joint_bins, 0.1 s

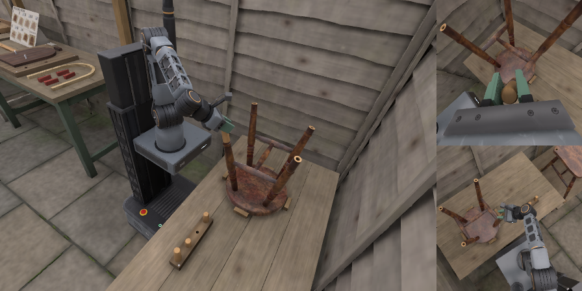R joints 25 -20 135 59 65 75, 377 11 438, 50 62 -61, 79 -61 3, 25. Torso joints 409. Base. Camera 735 -606 944, -41 64 -65, 81 58 6

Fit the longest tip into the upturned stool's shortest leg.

129 127 128 128 129 128 142 128 128 128 128
